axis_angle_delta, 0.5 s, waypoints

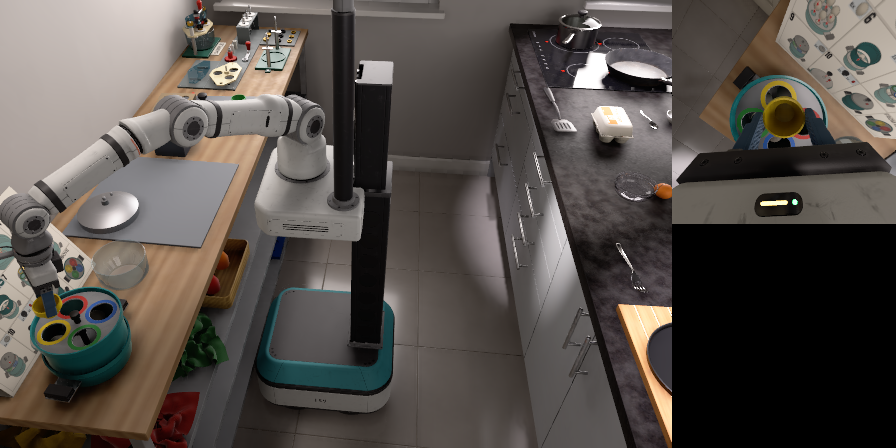R 514 627 208, 12 11 -99, 71 -70 0, 56. Base. Camera -191 1341 1106, 9 -75 -66, -99 -11 -1

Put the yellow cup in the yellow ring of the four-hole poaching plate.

position: -0.2 1.5 -2.0; rotation: 0.42 0.23 -0.88 1.4; gripper: 5.2
base: 0.1 0.0 0.0
